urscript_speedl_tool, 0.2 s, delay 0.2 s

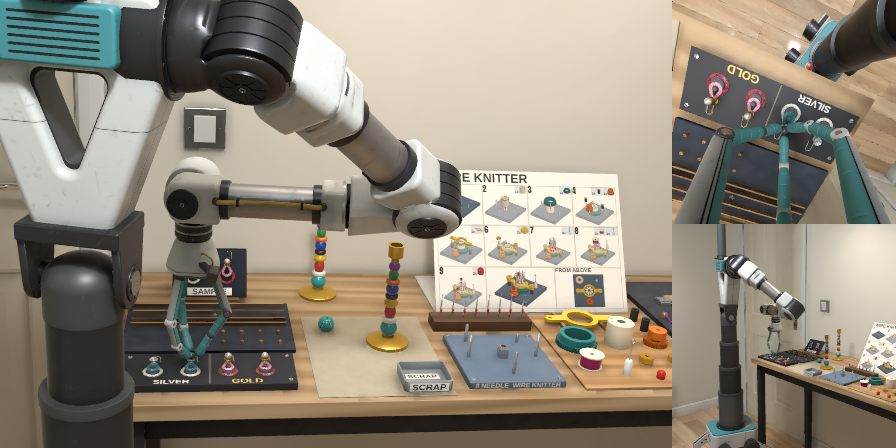R -198 677 1239, 0 100 0, -100 0 -1, 11, tips 0 -11 199, 11 6 200, -11 6 199. Base. Camera 720, 2 33 94, 100 -7 0

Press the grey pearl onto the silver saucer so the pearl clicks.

speedl(in_tool([0.000, 0.000, 0.000, 0.00, 0.00, 0.00]), a=5)
rq_move(255)
set_thumb([0.000, 0.017, 0.000])
set_index([-0.010, -0.009, 0.000])
set_middle([0.009, -0.004, 0.000])
set_base([0.000, 0.000, 0.00])
